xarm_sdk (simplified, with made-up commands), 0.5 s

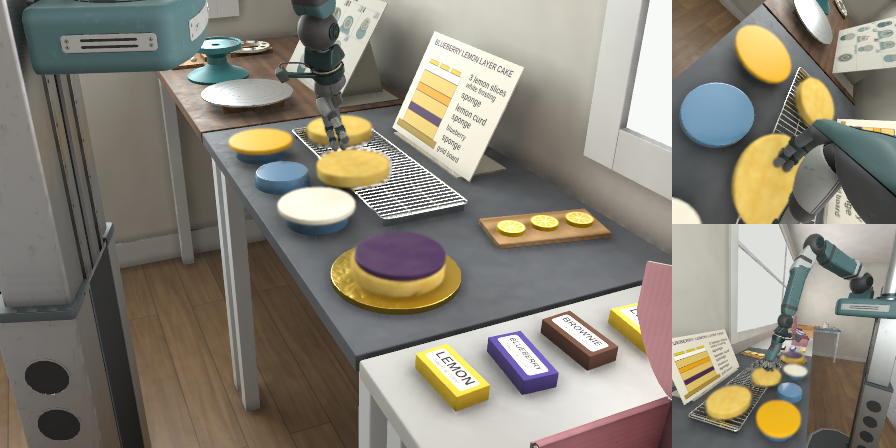R 361 370 952, 19 -38 -91, 8 93 -37, 67, tips -3 -19 117, 21 60 126, 4 66 128. Camera 269 -979 1469, 6 89 -46, 100 -7 -1
arm.set_servo_cartesian([360.6, 370.3, 952.3, -157.9, 11.8, 179.7])
arm.set_gripper_position(596)
arm.move_thumb(-3.3, -19.2, 117.2)
arm.move_index(21.4, 60.2, 126.0)
arm.move_middle(3.9, 66.1, 127.6)

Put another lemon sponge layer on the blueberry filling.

arm.set_servo_cartesian([341.6, 352.5, 952.7, -145.8, 12.4, 221.4])
arm.set_gripper_position(542)
arm.move_thumb(-3.3, -19.1, 117.2)
arm.move_index(21.0, 56.7, 125.5)
arm.move_middle(3.9, 57.1, 125.6)
